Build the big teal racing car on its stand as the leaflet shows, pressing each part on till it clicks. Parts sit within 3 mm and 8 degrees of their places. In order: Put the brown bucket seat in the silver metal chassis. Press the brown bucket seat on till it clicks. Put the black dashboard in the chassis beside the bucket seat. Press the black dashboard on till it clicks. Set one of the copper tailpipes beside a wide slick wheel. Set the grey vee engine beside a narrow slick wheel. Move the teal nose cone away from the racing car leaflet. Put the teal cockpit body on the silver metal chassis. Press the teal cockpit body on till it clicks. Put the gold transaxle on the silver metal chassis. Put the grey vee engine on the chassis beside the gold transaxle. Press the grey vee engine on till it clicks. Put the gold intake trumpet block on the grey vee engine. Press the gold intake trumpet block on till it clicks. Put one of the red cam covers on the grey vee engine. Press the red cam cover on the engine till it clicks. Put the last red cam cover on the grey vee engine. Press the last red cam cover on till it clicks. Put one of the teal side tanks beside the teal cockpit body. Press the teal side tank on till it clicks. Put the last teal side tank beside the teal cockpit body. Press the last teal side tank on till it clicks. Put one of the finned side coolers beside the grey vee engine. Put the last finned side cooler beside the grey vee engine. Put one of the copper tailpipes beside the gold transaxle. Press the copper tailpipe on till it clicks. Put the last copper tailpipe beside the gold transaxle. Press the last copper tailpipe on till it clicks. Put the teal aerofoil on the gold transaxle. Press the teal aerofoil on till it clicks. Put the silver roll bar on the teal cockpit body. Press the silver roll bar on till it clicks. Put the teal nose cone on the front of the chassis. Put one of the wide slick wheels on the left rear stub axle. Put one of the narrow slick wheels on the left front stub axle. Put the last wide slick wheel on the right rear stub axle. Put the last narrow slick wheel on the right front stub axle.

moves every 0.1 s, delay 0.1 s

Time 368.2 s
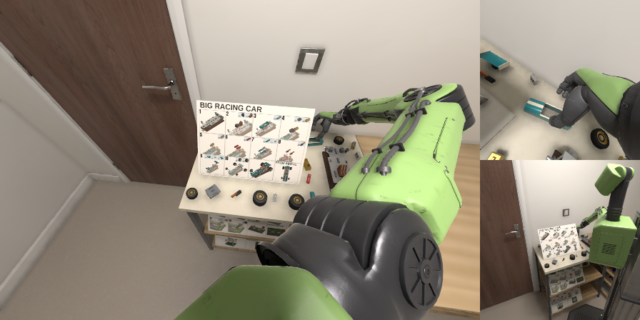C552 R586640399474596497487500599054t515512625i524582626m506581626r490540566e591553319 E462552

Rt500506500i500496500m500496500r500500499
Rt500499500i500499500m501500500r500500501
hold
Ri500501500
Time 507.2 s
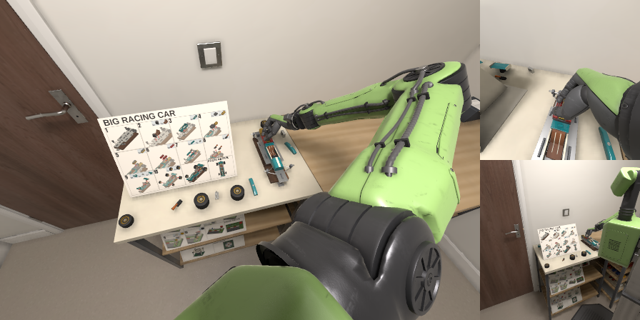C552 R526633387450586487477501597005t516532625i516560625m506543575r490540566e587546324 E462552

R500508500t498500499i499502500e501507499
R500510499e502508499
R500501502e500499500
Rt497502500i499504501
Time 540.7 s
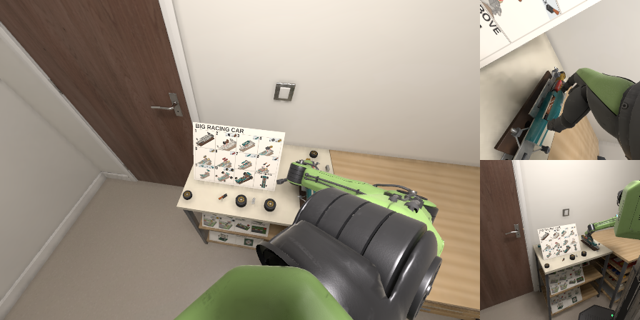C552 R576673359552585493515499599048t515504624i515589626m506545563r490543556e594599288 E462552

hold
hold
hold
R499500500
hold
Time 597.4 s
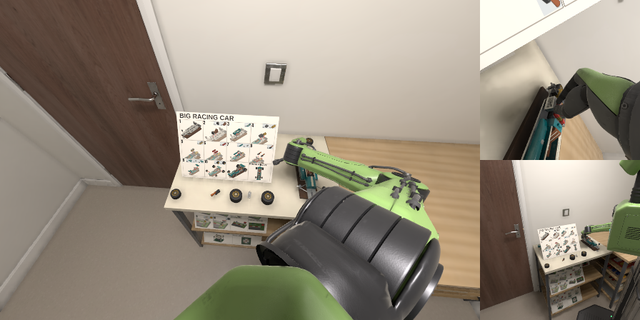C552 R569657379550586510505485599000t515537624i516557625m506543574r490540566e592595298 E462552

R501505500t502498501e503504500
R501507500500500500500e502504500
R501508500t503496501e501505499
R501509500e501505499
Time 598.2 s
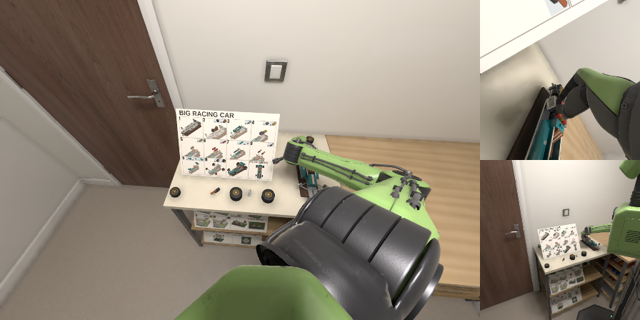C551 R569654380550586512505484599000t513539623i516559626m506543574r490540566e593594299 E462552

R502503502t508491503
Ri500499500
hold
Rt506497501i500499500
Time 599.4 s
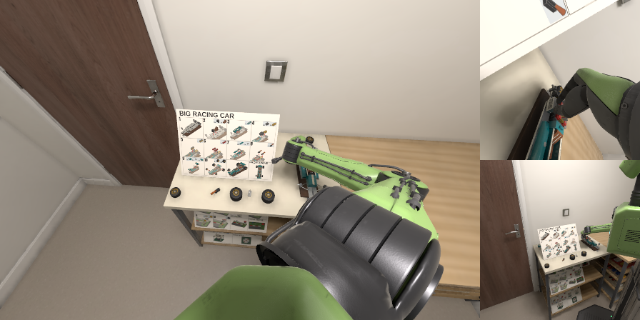C551 R568654380550586512505484599000t514537625i516558626m506543574r490540566e593594299 E462552

R506513501
R508514501e501505498
R509515501i501496499
R509517501t507495502
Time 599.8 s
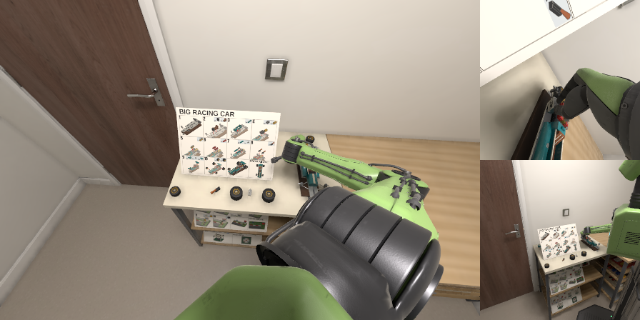C551 R567652381550585513504483598000t514537623i516559626m506543574r490540566e594594300 E462552

R510519501e500507497
R511521501i501496499
R503504504499500500500e500499500
Rt506497502
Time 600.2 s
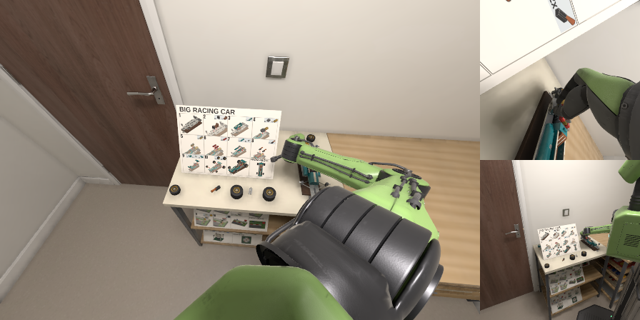C551 R566651380550585513504482598000t517535624i516557625m506543574r490540566e594594300 E462552

hold
Rt501501501i500501501
Rt499501500i499502500
Rt498500500i499502500
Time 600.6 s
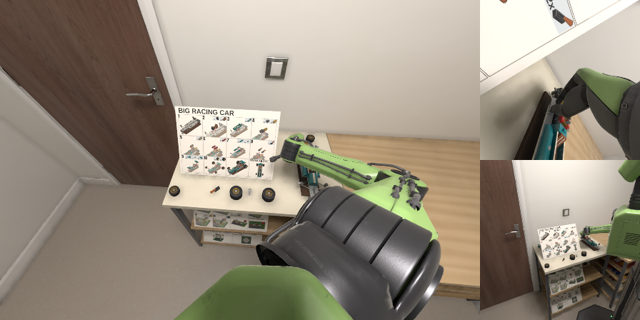C551 R566652380550586513504483598000t520535626i516555625m506543574r490540566e593594300 E462552

R505500502t497501500e501494499
R505492502t497501500e501487499
R505484502500500500500t496501500e502479500
R503480500t497501499e502476500
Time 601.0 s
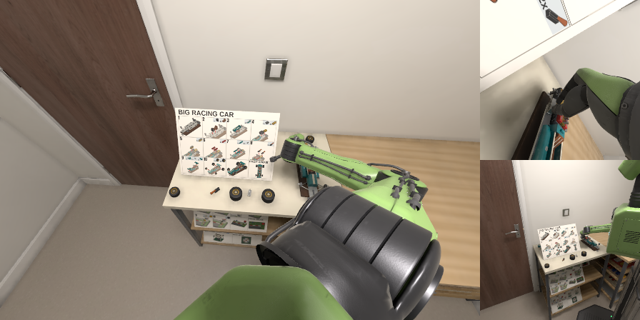C552 R566653380550586512504483599000t517536625i516557625m506543574r490540566e592594298 E462552

R500482499e501480500
R500490499
R500497500
hold
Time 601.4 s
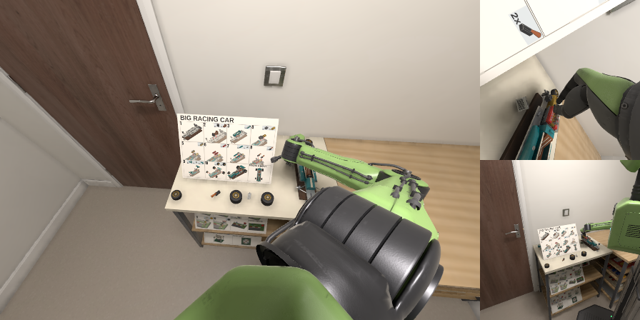C552 R566653380550586513504483598000t515536624i516557625m506543574r490540566e593594299 E462552

hold
hold
hold
hold
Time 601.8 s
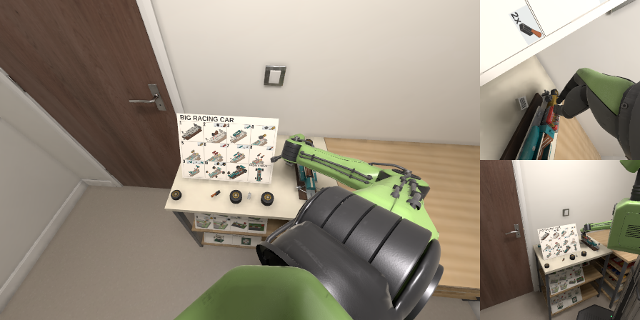C552 R566653380550586513504483598000t515536624i516557625m506543574r490540566e592594299 E462552

R501496500e500495500
R501488500e500487500
R500482500e500481500
R500481499e500482500
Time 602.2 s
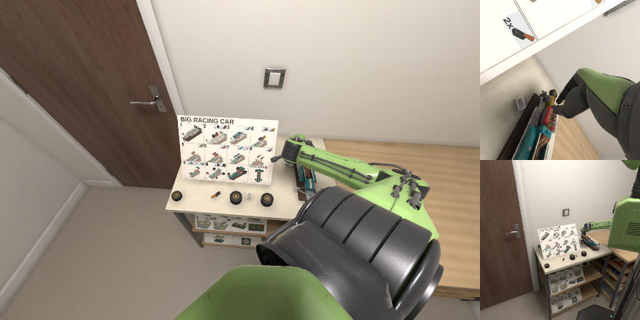C552 R566653380550586513504483598000t515536624i516557625m506543574r490540566e592594299 E462552

R500487499e500487500
hold
hold
hold
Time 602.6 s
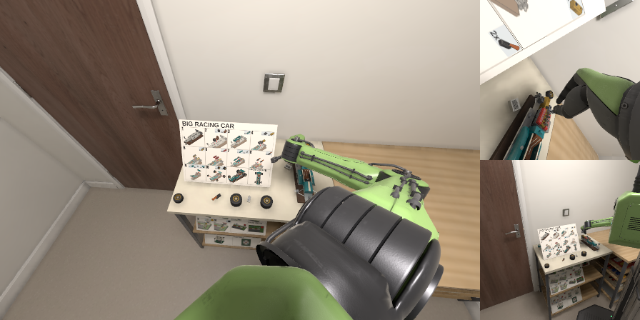C552 R566653380550586513504483599000t515536624i516557625m506543574r490540566e592594299 E462552

hold
hold
B502500496
B508500484
B515500469
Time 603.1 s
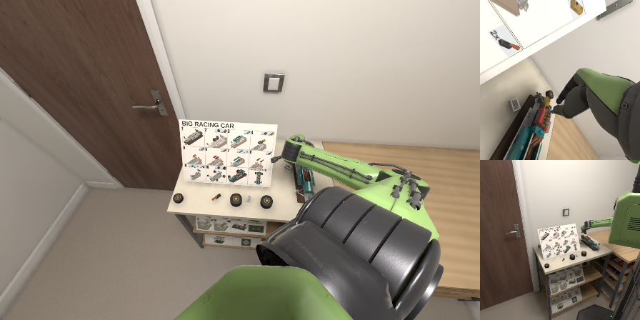C552 R566653380550586513504483598000t515536624i516557625m506543574r490540566e592594299 E462552

R500501501 B518499459
B513499465
hold
R501498498
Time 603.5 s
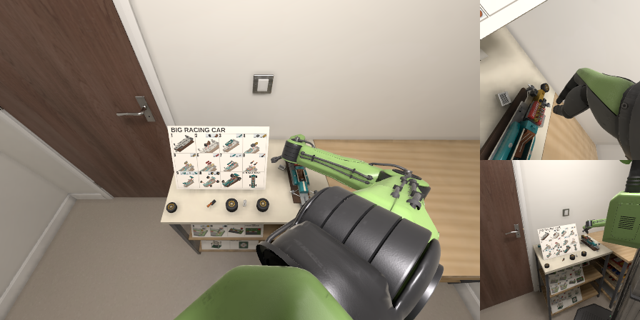C552 R567653379550586513504483599000t515536624i516557625m506543574r490540566e593594298 E462552

hold
hold
hold
hold
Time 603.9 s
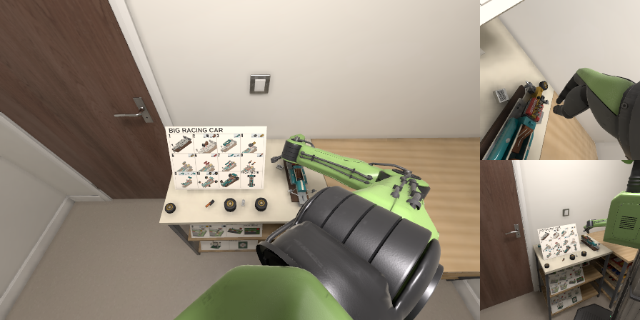C552 R567653380550586513504483598000t515536624i516557625m506543574r490540566e593594298 E462552

hold
hold
hold
hold
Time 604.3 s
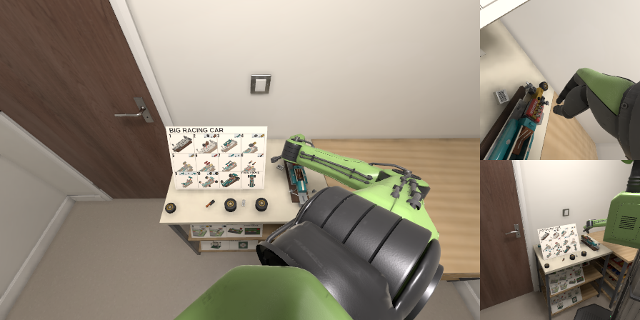C552 R566653380550586513504483598000t515536624i516557625m506543574r490540566e592594299 E462552

R500499503500496499500t500495500i500505500
R500498506500491498500t500487500i499513500
R498497508500486497500t500484500i499516500
R496497509500482497500
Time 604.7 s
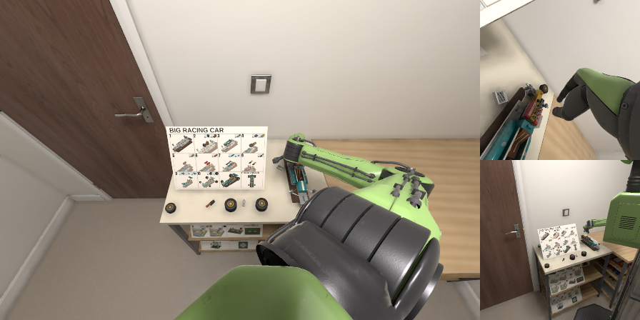C552 R566652382550584519492483598015t515526625i515567625m506543574r490540566e594590299 E462552

R495497509500481497500
R494498507499481498500
R492500504498481498500
R490500502497481497500
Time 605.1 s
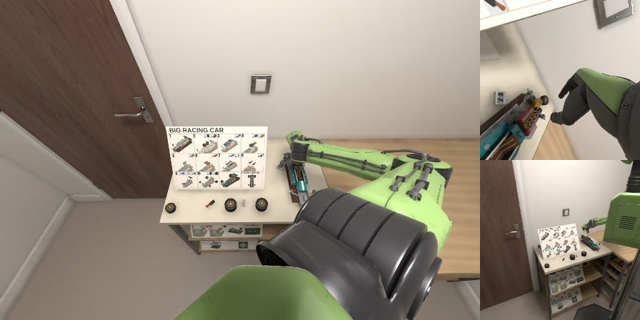C552 R564651386546583531465485592024t515520624i515573625m506543574r490540566e598580302 E462552

R489501501497481497500
R488502499497481498500
R487503497496481498500
R486503495495481499500
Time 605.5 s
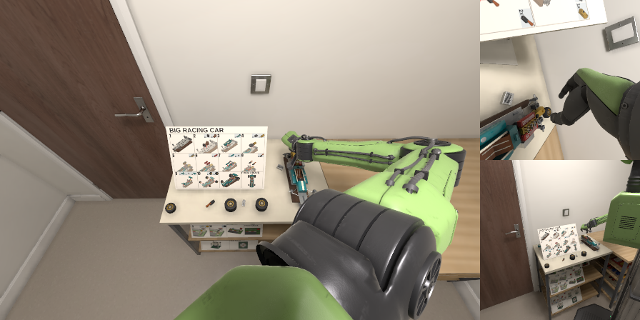C552 R558652386540583539440491580024t515520624i515573625m506543574r490540566e599573305 E462552

R486503493495481499500
R486504491495482499500
R488504491495484499500
R490504491495487499500
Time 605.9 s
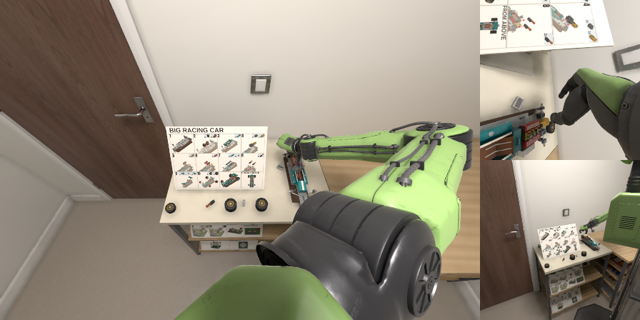C552 R553654383531585543422497562024t515520624i515573625m506543574r490540566e598565309 E462552

R492503493496490500500
R494502495497493500500
R497501497
hold
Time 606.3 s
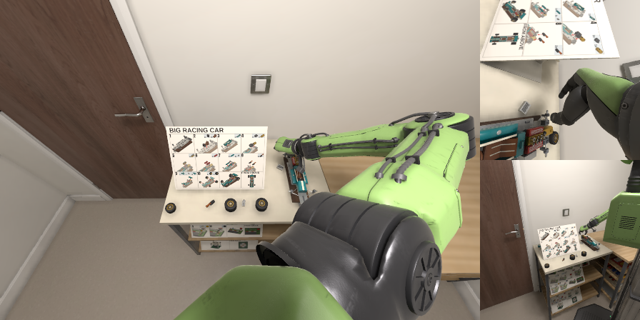C552 R550655380527587542416500554024t515520624i515573625m506543574r490540566e597562311 E462552

R500500500500500500500
hold
hold
R500505500e500505500
R500513500e500513500
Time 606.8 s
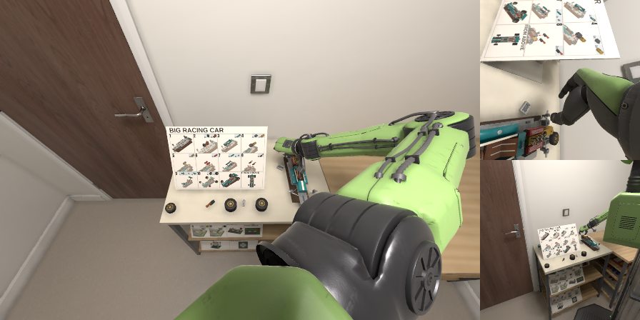C552 R550655380527587542416500553024t515520624i515573625m506543574r490540566e597562311 E462552

R499521500e501522498
R499526501e502528496
R499528501e503531495
R499526501e501527497
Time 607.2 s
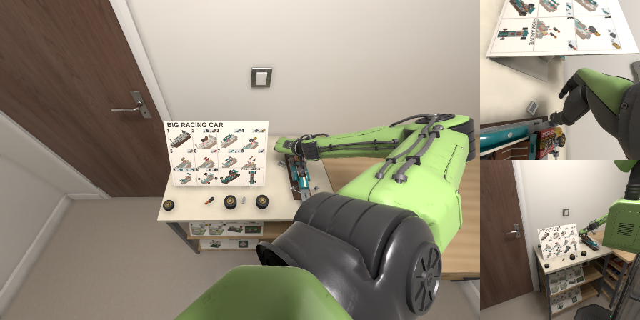C552 R550656380526587543415499553024t515520624i515573625m506543574r490540566e598564310 E462552

R499521500e498518504
R498512501e497508506
hold
R500499500
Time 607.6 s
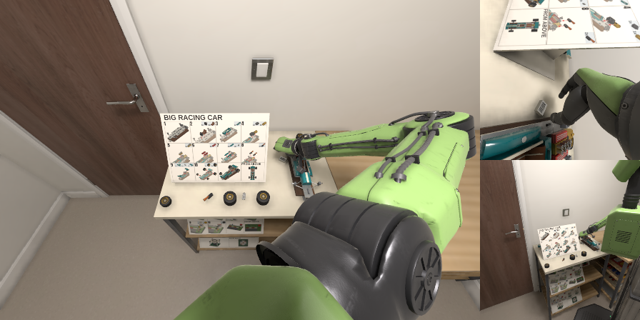C552 R550655380527587542416500554024t515520624i515573625m506543574r490540566e597562311 E462552

hold
hold
hold
R500501500
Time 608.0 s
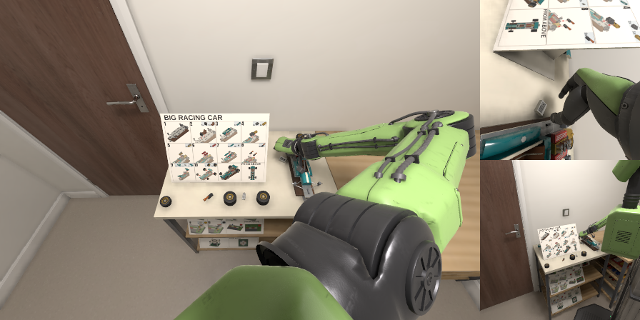C552 R550655380527587542416500554024t515520624i515573625m506543574r490540566e597562311 E462552

R501501499500499500500
hold
hold
hold
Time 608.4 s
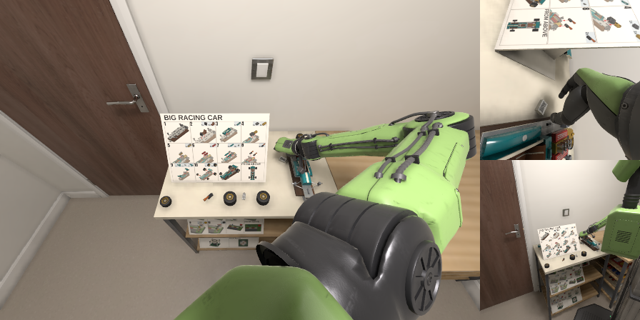C552 R550655380527587542415500553024t515520624i515573625m506543574r490540566e597562311 E462552

R500502500
R500508500e501510499
R500517500e501519498
R499524500e501526497
R499526501e501528497
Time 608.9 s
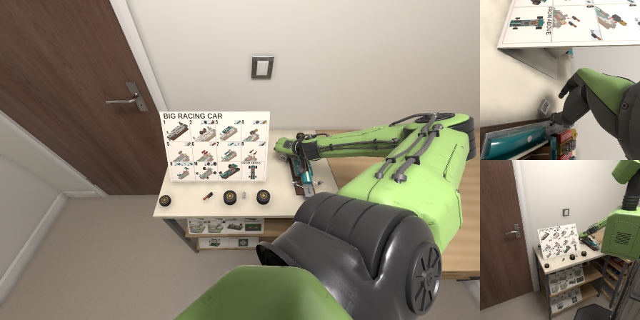C552 R550655380526587543415500553023t515520624i515573625m506543574r490540566e597564311 E462552

R500524501e500524500
R501518501e499516503
hold
R500501500
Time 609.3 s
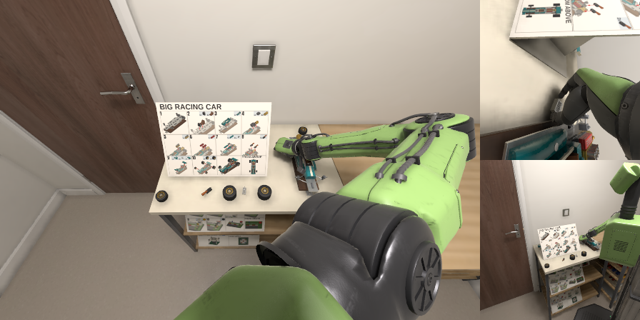C552 R550655380526587542415500553022t515521624i515573625m506543574r490540566e597562311 E462552

hold
Rt499498500
Rt499497500
Rt499503500i500497500
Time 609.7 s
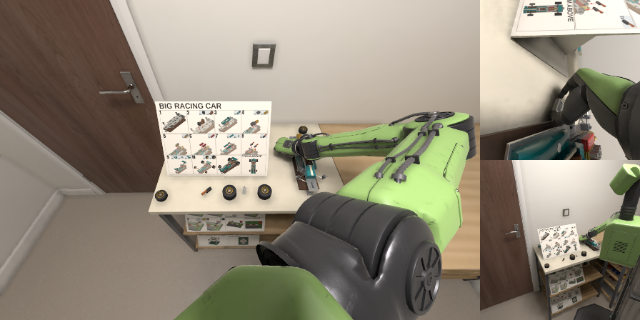C552 R550655380526587542415500553022t516521624i515573625m506543574r490540566e597562311 E462552

Rt499504500i500496500
Ri500496500
Rt500504500i500496500
Rt500504500i500496500
Rt500502500i500498500
Rt501509498i501491498m500500498r500500498
